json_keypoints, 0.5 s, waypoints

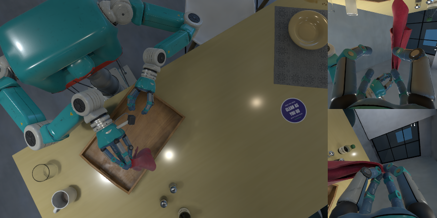R 594 22 450, 98 0 -21, 9 -91 40, 0, tips 0 -6 124, 9 0 124, 0 6 127, -4 0 123. L 437 127 274, 65 -74 -17, 45 55 -70, 55, tips 0 34 123, 34 0 123, 0 -34 123, -34 0 123. Camera 603 154 1106, -14 7 -99, 52 85 -1
{"right": {"points": [477.0, 22.2, 476.1, 593.3, 31.5, 446.4, 595.1, 13.3, 454.5], "thumb": [0.0, -5.9, 123.9], "index": [8.7, 0.0, 123.8], "middle": [0.0, 6.3, 126.8], "ring": [-4.3, 0.0, 122.7]}, "left": {"points": [358.9, 216.4, 294.4, 453.8, 148.1, 248.1, 419.8, 106.6, 300.6], "thumb": [0.0, 34.1, 123.1], "index": [34.3, 0.0, 122.9], "middle": [0.0, -34.4, 123.0], "ring": [-34.2, 0.0, 122.6]}}

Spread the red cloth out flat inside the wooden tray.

{"right": {"points": [477.1, 21.9, 475.9, 593.4, 31.1, 446.1, 595.2, 12.9, 454.2], "thumb": [0.0, 23.2, 99.6], "index": [-30.7, 0.0, 87.2], "middle": [0.0, -37.1, 83.0], "ring": [32.7, 0.0, 86.9]}, "left": {"points": [389.5, 194.9, 296.5, 482.2, 127.0, 249.5, 455.5, 89.8, 293.4], "thumb": [0.0, 27.6, 123.1], "index": [29.3, 0.0, 122.9], "middle": [0.0, -29.4, 123.0], "ring": [-30.2, 0.0, 122.6]}}
